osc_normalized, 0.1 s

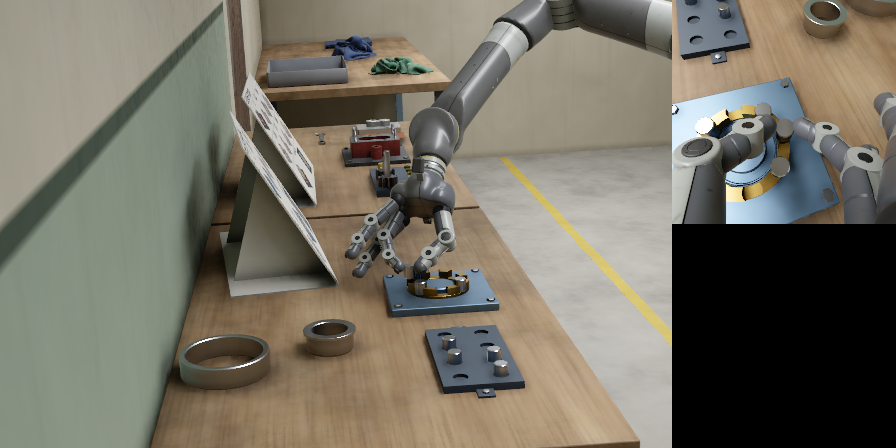R 622 212 63, 12 76 -64, 99 -14 2, 15, tips 0 -19 175, 30 95 177, 0 18 178, -30 95 177. Base. Camera 433 1893 612, 18 -95 -27, -98 -17 -6

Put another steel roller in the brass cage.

[-0.004, 0.003, -0.005, -0.010, -0.004, 0.000, 1.00, 0.000, 0.000, 0.000, 0.000, 0.000, 0.000, 0.000, 0.000, 0.000, 0.000, 0.000, 0.000, 0.000, 0.000, 0.000]
